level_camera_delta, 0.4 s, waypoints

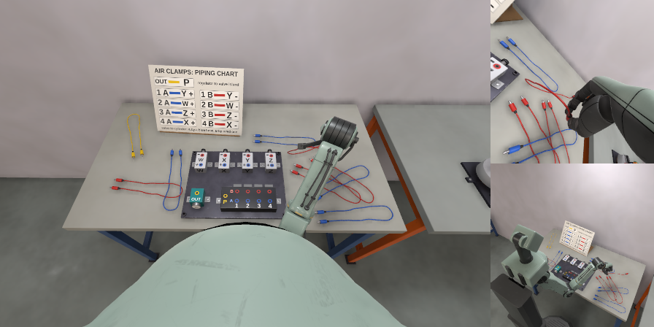R 306 642 486, 29 96 -5, 18 0 98, 0, tips 13 48 146, 29 69 150, 8 54 76, -13 52 68. Base. Head 0 56. Camera 822, 0 83 56, 100 0 0

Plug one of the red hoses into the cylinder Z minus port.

R425502445507514542500t514522491i497475489m500500500r500500500 B500500500
